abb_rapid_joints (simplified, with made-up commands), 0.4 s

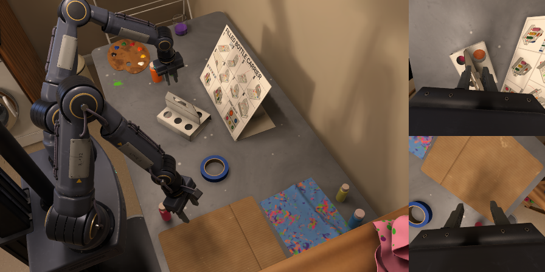R joints -57 50 -58 131 30 15 31, 369 -196 173, 17 -20 -97, -74 -67 0, 55. L joints 32 39 23 88 -45 57 105, 502 371 199, 1 6 -100, 100 6 1, 23. Torso joints 590. Base. Camera 298 -717 1250, 17 58 -80, 93 -37 -8
T_ROB_R: MoveAbsJ [-57.3,49.7,-57.8,130.6,29.8,15.2,30.6], v10, fine, tool0;
T_ROB_R: g_MoveTo 55.2;
T_ROB_L: MoveAbsJ [32.4,38.6,23.3,88.4,-45.1,57.3,104.7], v10, fine, tool0;
T_ROB_L: g_MoveTo 23.2;
Set_torso [590.3];
Set_base [0.0,0.0,0.0];

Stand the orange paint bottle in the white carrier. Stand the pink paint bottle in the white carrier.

T_ROB_R: MoveAbsJ [-71.5,63.8,-57.8,130.8,44.9,25.3,57.6], v200, fine, tool0;
T_ROB_L: MoveAbsJ [41.1,39.4,27.0,87.9,-51.5,54.2,74.8], v150, fine, tool0;
T_ROB_L: g_MoveTo 70.2;
Set_torso [589.4];
